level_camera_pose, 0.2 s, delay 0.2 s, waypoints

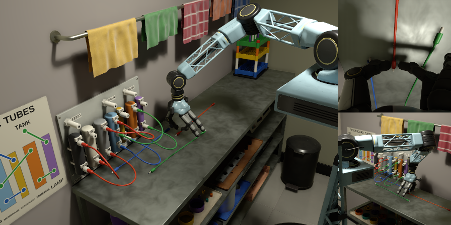R 23 840 1404, 4 100 -4, 83 -5 -55, 16, tips 0 -21 158, 30 124 157, 0 19 160, -30 124 157. Base. Camera 867, -2 46 89, 100 4 0
R506710601504600496583495445016t500500500i500500500m500500500r500500500 B500500500

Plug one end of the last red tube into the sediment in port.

R506715601503600497583495445017
